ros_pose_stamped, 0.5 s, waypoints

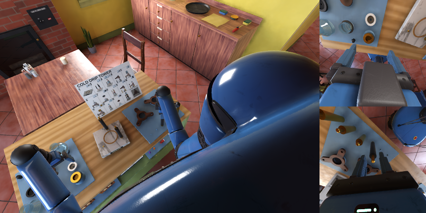R 430 -358 171, -1 0 -100, -78 63 1, 38. L 501 244 222, 0 0 -100, 0 -100 0, 94. Base. Head -40 56. Camera 84 -45 964, 42 -35 -83, -64 -77 0
right_pose: {position: {x: 0.4297, y: -0.3581, z: 0.1707}, orientation: {x: 0.432, y: -0.902, z: -0.002, w: 0.003}}
right_gripper: {position: 0.0380}
left_pose: {position: {x: 0.5015, y: 0.2443, z: 0.2222}, orientation: {x: 1.000, y: 0.000, z: 0.001, w: 0.001}}
left_gripper: {position: 0.0940}
base: {forward: 0.0000, left: 0.0000, turn_left: 0.000}
head: {pan: -0.696, tilt: 0.984}

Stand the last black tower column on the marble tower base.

right_pose: {position: {x: 0.4295, y: -0.3570, z: 0.1168}, orientation: {x: 0.431, y: -0.902, z: 0.000, w: -0.002}}
left_pose: {position: {x: 0.5014, y: 0.2444, z: 0.2219}, orientation: {x: 1.000, y: 0.000, z: 0.001, w: 0.001}}
base: {forward: 0.0000, left: -0.0001, turn_left: 0.000}
